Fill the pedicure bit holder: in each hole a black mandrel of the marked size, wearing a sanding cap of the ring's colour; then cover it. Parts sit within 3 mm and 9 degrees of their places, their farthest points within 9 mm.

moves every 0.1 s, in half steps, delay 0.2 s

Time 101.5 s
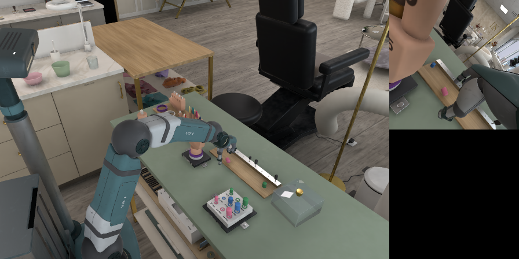C536 R531706482503600503569496573046t515505624i515589625m506544574e458616398

Rt500511500i500488500
Rt500509500i500488500
Rt500509500i500489500
Rt500507500i500495500
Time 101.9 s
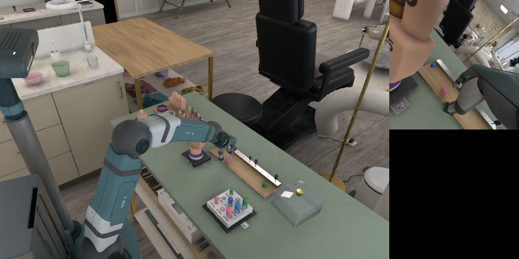C536 R531706482503600503569496573024t515519625i515573625m506543574e458616398

R502500499505508504500t500503500i500497500
R505500497511516505500i500497500
R508498494514522508500t500505499i501492499m500500499
R511498491516524509500t500503499i500497499m500501500
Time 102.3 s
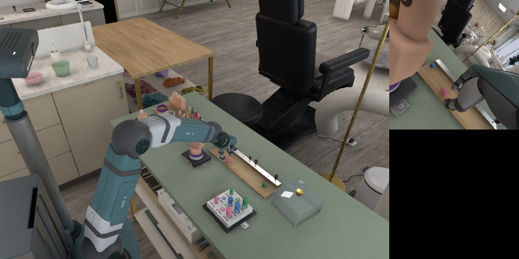C536 R531706481501600507572495569015t515525625i515568626m506543574e458616398

R513498491520526510500t500501500i500502500m500500501
R513498491520528510500m500500501
R515498492520528510500
R515500492520526510500
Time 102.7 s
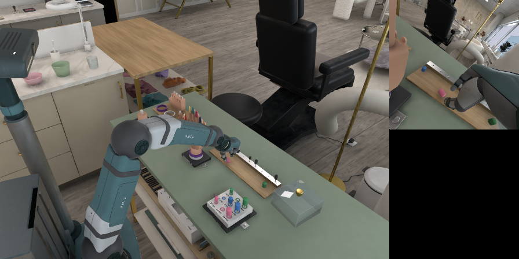C536 R533705480496598520584492553012t515528624i515566625m506544575e458616396

R514502496522526509500
R510500503524526509500
R502502507524524511500
R495502509523522513500
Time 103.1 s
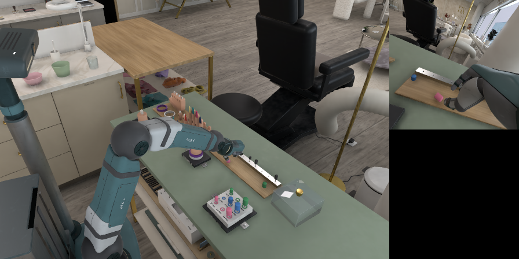C536 R536705481495593536593492535013t515527624i515567625m506544575e458616396

R491502508523522513500
R489502507524520511500
R491502508522518511500
R492502506518514510500
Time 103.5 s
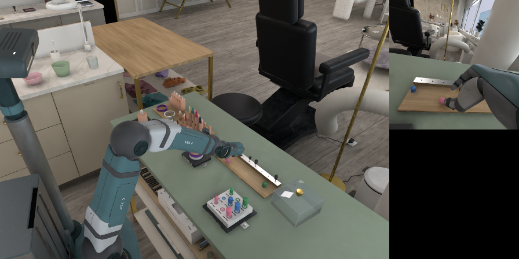C536 R535705483494585552598496518013t515527624i515567625m506544575e457615396

R495502503512510508500
R498502501507506504500
hold
hold
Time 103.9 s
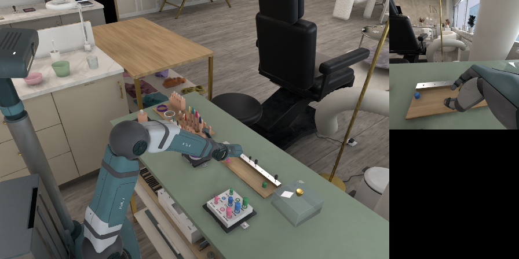C536 R533705484494579561600500510013t515527624i515567625m506544575e457615396

R500500500500500500500
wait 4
R500520500
R500540500
R500546500
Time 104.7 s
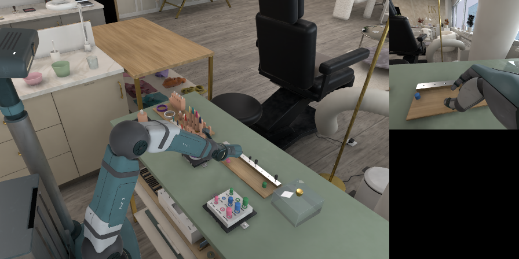C536 R533707484494579561600500510013t515527624i515567625m506544575e458616396

R500536500
R499520498
hold
hold
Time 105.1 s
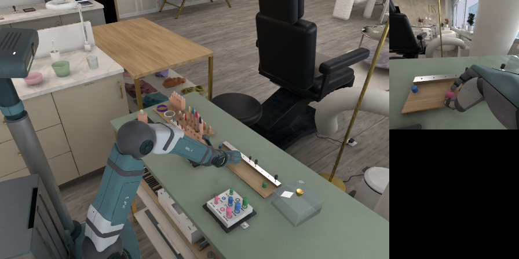C536 R533714484494579561600500510013t516527624i515567625m506544575e460618399

Rt499499500
Rt499505500i500495500
hold
R500500500i500495500
Rt499505500i500495500
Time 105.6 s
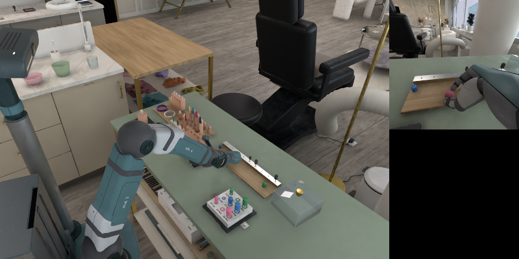C536 R533714484494579561600500510008t516530624i516564626m506544575e460618399

Ri500495500
Rt499500500i500498500
Rt500504498i501495498m500500499
Rm500500497
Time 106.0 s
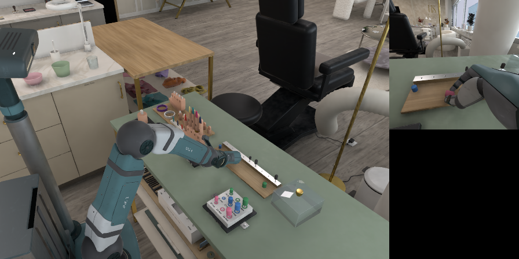C536 R533714484494579561600500510005t516532625i515561626m506544575e460618399

Rt500506499
Ri500496499m500500497
Rt499505499m500500497
Rm500500497
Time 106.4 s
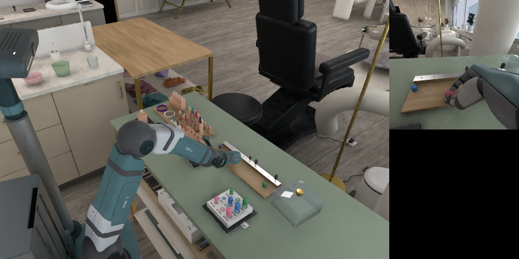C536 R533714484494579561600500510004t516533625i516560625m506544572e460618399

hold
R502498501
R502486501499498498500
R502472499497496495500
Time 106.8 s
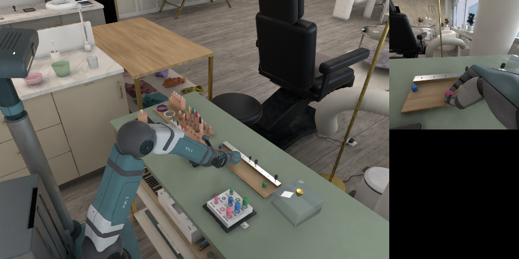C536 R533714484494579561600500510004t516533625i516560625m506544569e460618399

R501470496493490489500
R504478495486484483500
R507486492482480478500
R509488490482478478500
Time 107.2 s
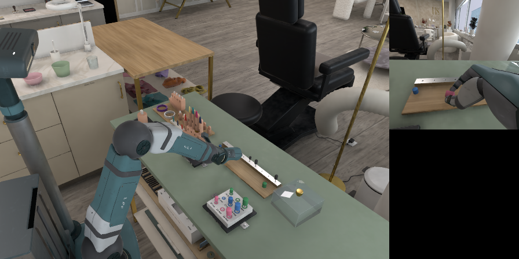C536 R534709484496583556598494517004t515533624i516560625m506544569e458616397

R510490488482480478500
R510492486480480477500t501505499m500500499
R510496486480478475500
R510496486480480475500
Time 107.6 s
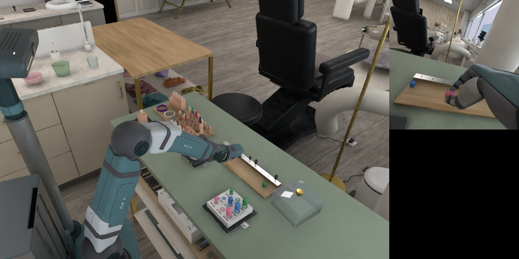C536 R536707481502590544593482533004t515533624i516560625m506544569e458615396

R510498486480480477500
R510498486480480477500
R510500486480480477500
R510500486480480477500
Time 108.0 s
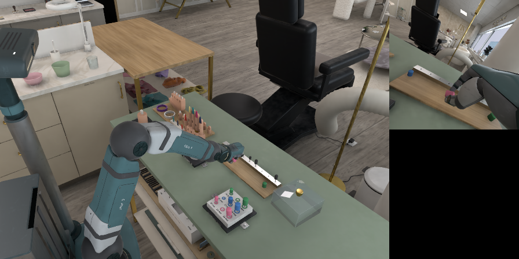C536 R539707477513594531582472550004t516533625i516560625m506544568e458615395

R508500486480480477500
R508500486480480477500
R508500486480482477500
R508500486479482479500
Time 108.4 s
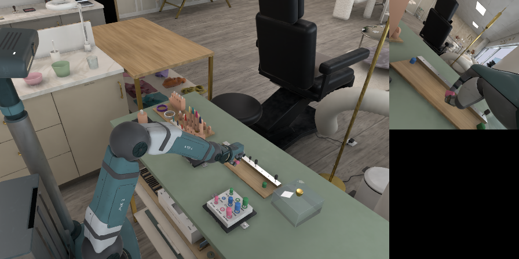C536 R541707474525595520569468565004t516533625i516560625m506544568e458615394

R508500486479482479500
R511502484478480477500
R511502484478480477500
R508502486480482477500
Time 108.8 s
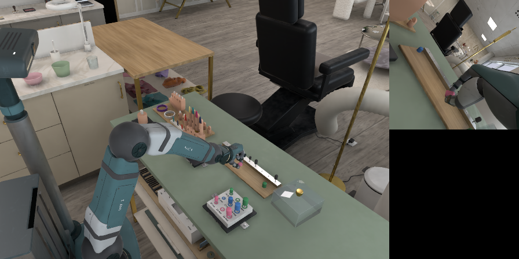C536 R543707471538592510554470579004t516533625i516560625m506544568e457615393

R508502486480482477500
R509504484478482477500
R509506484478482477500
R508506486478482477500
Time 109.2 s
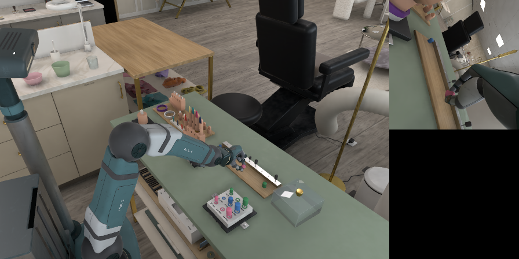C536 R546707467552585502537475589004t516533625i516560625m506544568e458615393

R508506486478482477500
R508508486477484479500
R508512486477482479500
R508514488477482479500
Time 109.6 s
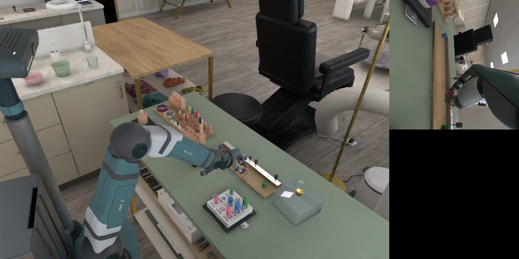C536 R548708464566575497522485596004t516533625i516560625m506544568e458615393

R505514489481484480500
R504514493484486483500
R501510496489490488500
R501506498493494494500
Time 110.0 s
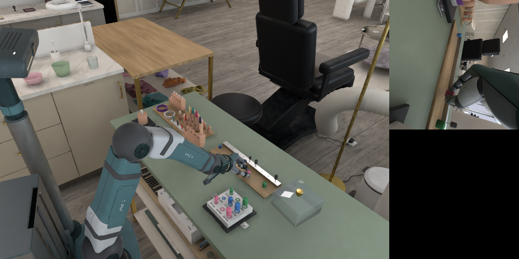C536 R550711462576564495509497600004t516533625i516560625m506544568e460616394

R501502498
hold
R500502500500500500500
R500500500
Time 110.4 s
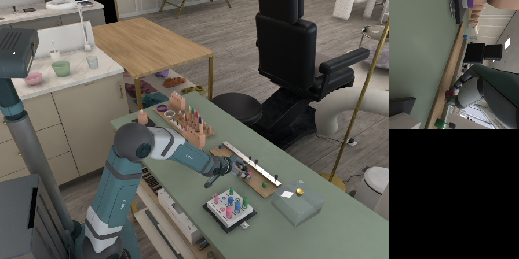C536 R550712462578562495507500600004t516533625i516560625m506544568e460616394

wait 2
R500504500
R500508500
R500510500
hold
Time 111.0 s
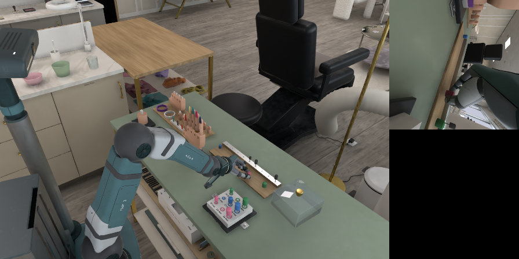C536 R550712462578562495507500600004t516533625i516560625m506544568e460616395

R500504500
hold
hold
hold
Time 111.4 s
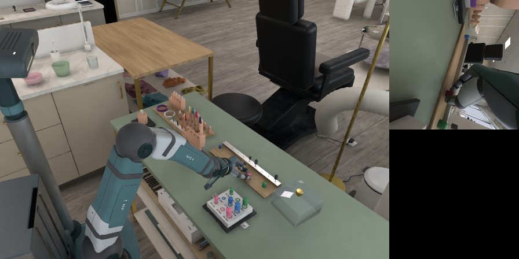C536 R550714462578562495507500600004t516533625i516560625m506544568e461616395

Rt501503499i500498499
Rt499500500i500499500
Rt500498500i500502500
Rt500496500i500504500
Rt500492500i499508500m500500502
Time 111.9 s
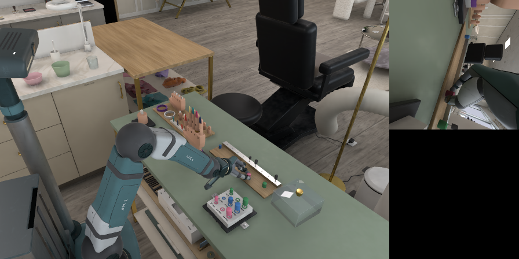C536 R550714462578562495507500600005t515532625i515561626m506544568e461616395

Rt500494500
Ri500504500m500500502
Ri500501500m500500502
Rm500500502
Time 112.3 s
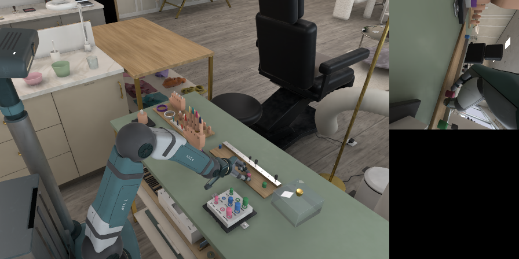C536 R550714462578562495507500600016t515525625i515568626m506544570e461616395

Rm500500502
R501490498501502502500m500500502
R501472498504504507500t500501500m500500502
R502464501508510515500
R502466501510514522500
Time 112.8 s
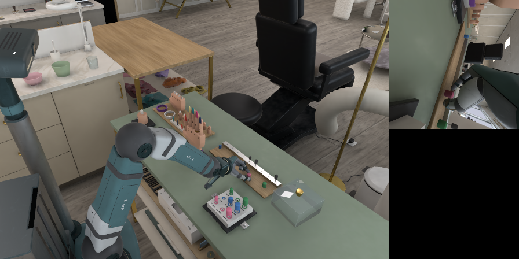C536 R550711462577564494508499600016t515525625i515568626m507544573e460616394

R504474499513518525500
R504480499515520527500
R506482500515522527500
R506484500513522527500
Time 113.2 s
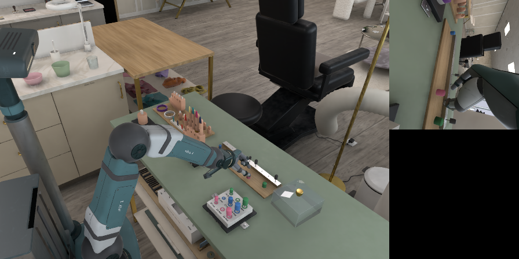C536 R550706462564576492521492597015t515526625i515568626m507544574e458614392

R504486499513522527500
R504488499513522525500
R504488499512522524500
R504488499512524524500
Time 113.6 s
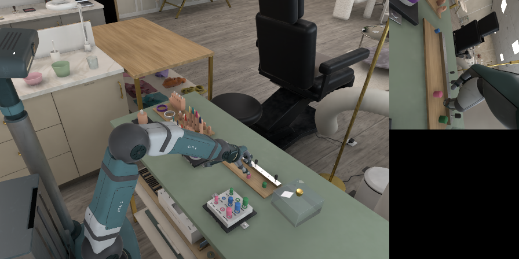C536 R550703462547588491538489592015t515526625i515568626m507544574e458614391

R504490499512524524500
R506490500512526524500
R506490500512526524500
R505492497512526522500
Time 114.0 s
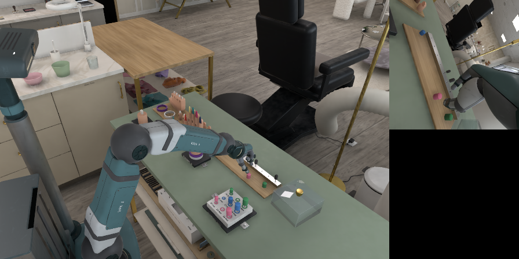C536 R551702462529595492556490583015t515526625i515568626m507544574e459615392

R505492497510526522500
R504492499510526522500
R504494499508526521500
R505494497509524519500
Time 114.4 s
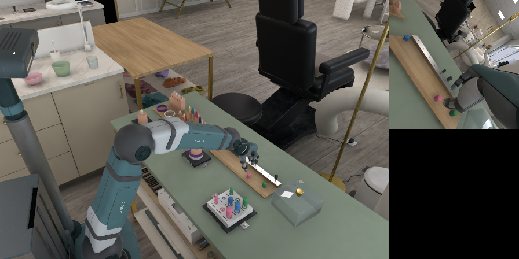C536 R551700462512599496571495570015t515526625i515568626m507544574e461616392

R504494499507518512500
R502496499504510507500
R501498498501504504500
R501500498501502502500
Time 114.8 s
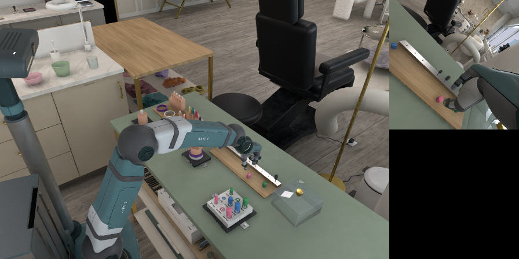C536 R551699462501600500580499560015t515526625i515568626m507544574e462616393

hold
R500500500500500500500
hold
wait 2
Rt500496501i500506501m499500505
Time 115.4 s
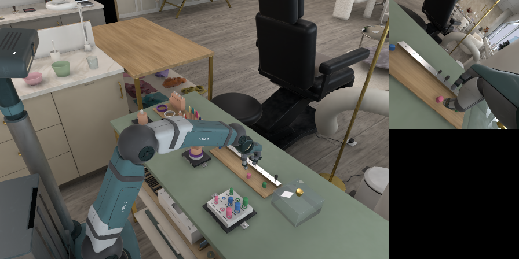C536 R551699462500600500581500559015t515526625i515568626m507544574e463616393

Rt499484502i501515502m499502520
Rt500473501i505527501m498522542
Rt500470498i505529498m500555544
Rt501477496i506521496m501553528
Ri505510497m502535508
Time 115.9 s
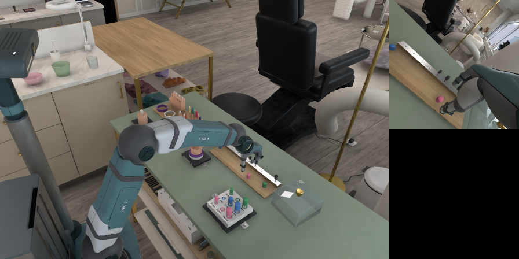C536 R551699462500600500581500559065t515500626i519596627m504565617e463616393

Rm501518500
hold
hold
hold
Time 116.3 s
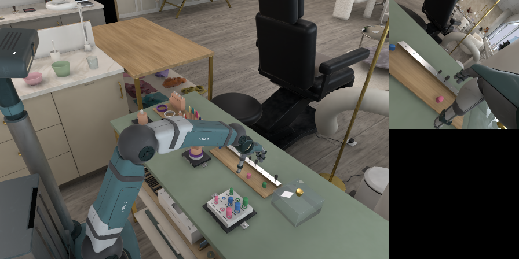C536 R551699462500600500581500559096t516488623i524606624m506605625e463616393

Rt500512502i500490502m500493500
Rt500517501i500484501m500488500
Ri500486501m500488500
Rt499511500i500489500m500488500
Rt499513500i500488500m500488500
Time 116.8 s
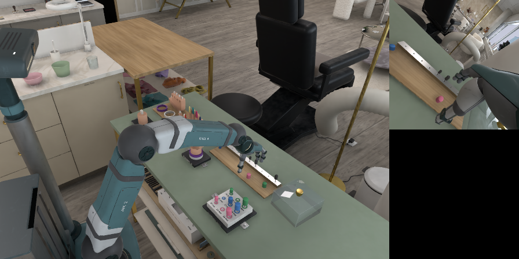C536 R551699462500600500581500559079t516501625i524593626m506597625e463616393

Rt500514500i500489500m500488500
Rt500512500i500489500m500488500
Rt500510500i500488500m500488500
Rt500509500i500488500m500488500
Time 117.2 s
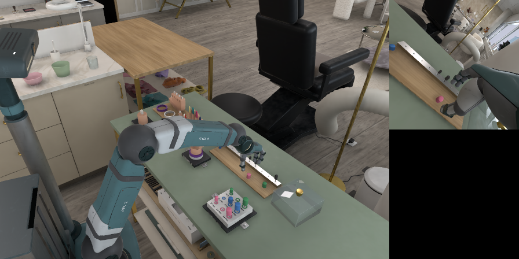C536 R551699462500600500581500559050t515516624i524579626m506583625e463616393

Rt500508500i500494500m500489500
Rt500503500i500496500m500495500
Rt500499500m500499500
Rt500504499i500496499m500498499
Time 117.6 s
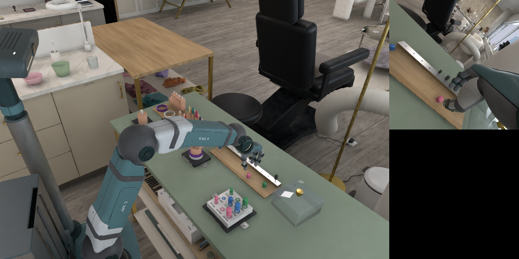C536 R551699462500600500581500559026t515526625i524567626m506568626e463616393

Rt500501500i500499500m500499500
Rt500504499i500498499m500497499
Rt500500501i500501500m500499500
hold
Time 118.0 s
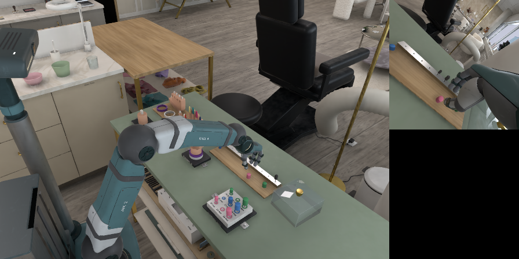C536 R551699462500600500581500559021t515529624i524564625m506565625e463616393

R500504500t500499500
R500522500503500497500
R501536498504500495500
R501534498
R500522500502500499500
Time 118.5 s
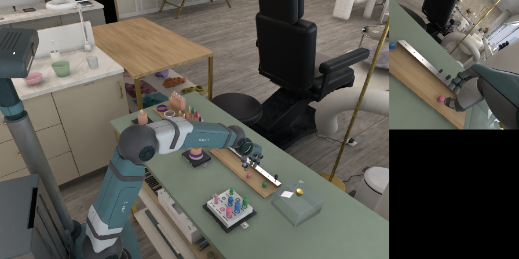C536 R551703462502600501581498559022t515528624i524565625m506566625e463617393

R500510500502500499500
R500504500
hold
R500502500500500500500
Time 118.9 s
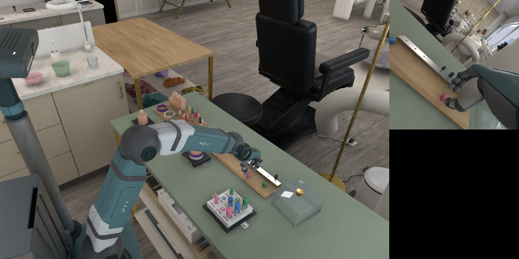C536 R551706462503600502581496558022t515528624i524565625m506566625e464617394

hold
hold
hold
R500512500
R498524499
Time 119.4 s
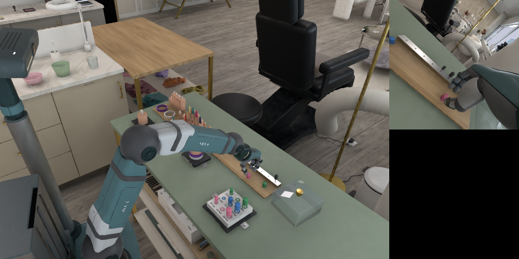C536 R551706462503600502581496558022t515528624i524565625m506566625e464617394

R498530499
R498526499
hold
R500504500
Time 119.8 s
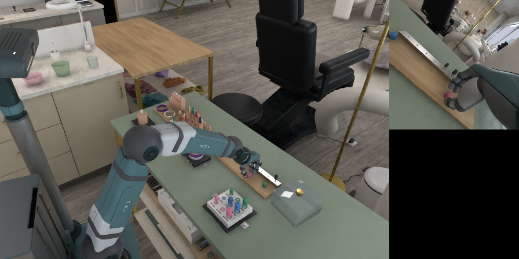C536 R551712462503600502581496558022t515528624i524565625m506566625e465618395

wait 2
R500502500t500505500i500496500m500496500
hold
R500502500i500495500m500496500
Rt500504500i500495500m500496500
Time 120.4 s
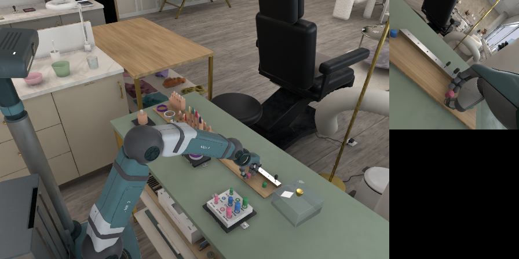C536 R551712462503600502581496558018t515530624i524563625m506564625e466618395

Ri500495500m500496500
R500496500t500504500i500495500m500495500
R502476499t500502499i500499499m500499499
R505452497t501509497i499497498m500497498
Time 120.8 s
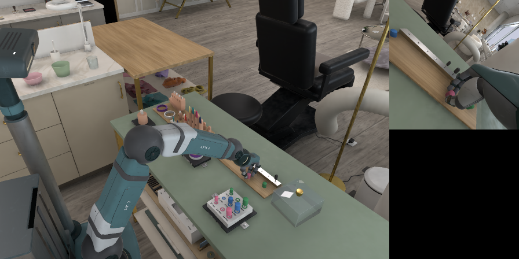C536 R551712462503600502581496558010t515533625i524558626m506559625e466618395

R519428491500504500500t501515495i498495498m500495497
R538422484500506500500t501515495i498494498m500494497
R566440476500510500500i499493497m500493497
R585466467500514500500i499492497
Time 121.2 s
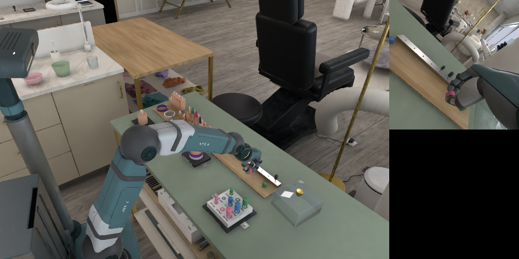C536 R554701460503600502582496557008t515536624i524558625m506559625e464617393

R587488465500514500500
R574498470500510500500i498493498
R550502479501506498500
R529504488501504498500
